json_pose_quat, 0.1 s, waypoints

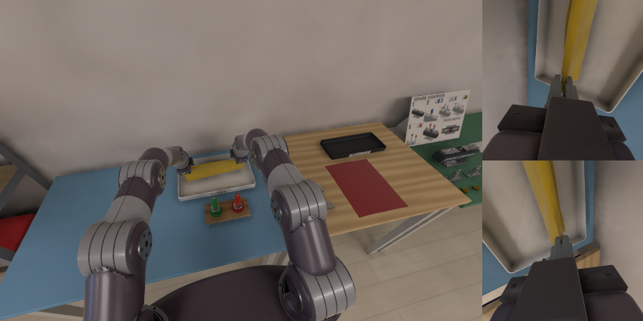R 681 -165 102, 45 2 -89, 89 -1 45, 3. L 677 86 99, 44 -8 -90, -90 -1 -44, 10. Base. Camera 22 -19 827, 65 -16 -74, -24 -97 0
{"right": {"position": [0.681, -0.165, 0.102], "rotation": [0.159, 0.690, 0.685, 0.172], "gripper": 0.003}, "left": {"position": [0.677, 0.086, 0.099], "rotation": [0.132, -0.686, 0.691, -0.187], "gripper": 0.010}, "base": [0.000, 0.000, 0.000]}

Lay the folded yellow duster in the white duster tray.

{"right": {"position": [0.656, -0.165, 0.069], "rotation": [0.136, 0.695, 0.691, 0.143], "gripper": 0.005}, "left": {"position": [0.652, 0.087, 0.065], "rotation": [0.111, -0.692, 0.695, -0.160], "gripper": 0.007}, "base": [0.000, -0.001, 0.000]}
